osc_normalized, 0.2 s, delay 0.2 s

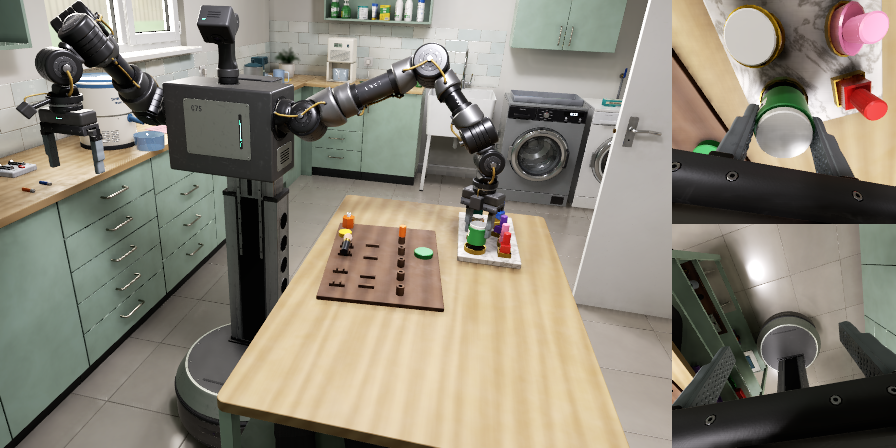R 585 -93 324, 0 0 -100, 0 -100 0, 110. L 59 781 85, 0 0 -100, 45 89 0, 52. Base. Camera 1441 753 665, -88 -25 -40, -29 96 3

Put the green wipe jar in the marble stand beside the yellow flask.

[0.000, 0.000, 0.000, 0.000, 0.000, 0.000, -1.00, 0.001, -0.001, -0.062, 0.000, 0.000, 0.000, 0.23, 0.000, 0.000, 0.000]
